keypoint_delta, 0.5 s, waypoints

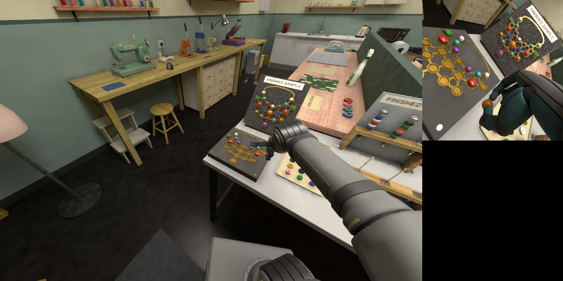R 220 411 364, 0 100 0, 37 0 93, 5, tips 14 26 91, 16 49 92, 6 37 54. Base. Head 8 42. Camera 528, 0 68 74, 100 0 0

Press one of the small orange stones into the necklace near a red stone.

R477541535504501505498501497t502510495i501491495m500501499 B500500500
